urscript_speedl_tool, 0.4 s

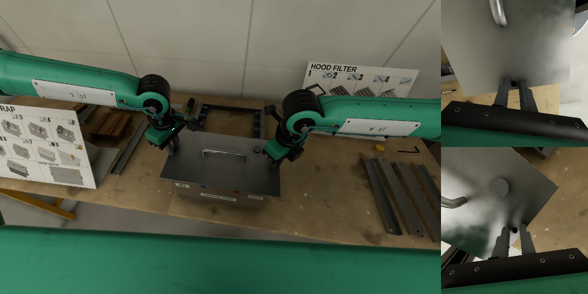R 169 458 277, 0 100 0, 83 0 56, 19. L -151 459 331, 0 100 -1, -49 -1 -87, 18. Base. Head 3 53. Camera 635, 0 80 59, 100 0 0

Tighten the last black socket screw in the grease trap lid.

speedl(in_tool([0.001, 0.000, -0.001, 0.00, 0.00, 0.64]), a=5) # right
rq_move(255) # right
speedl(in_tool([0.000, 0.000, 0.000, -0.01, 0.00, 0.72]), a=5) # left
rq_move(254) # left
set_base([0.000, 0.000, 0.000])
set_head([0.00, 0.00])
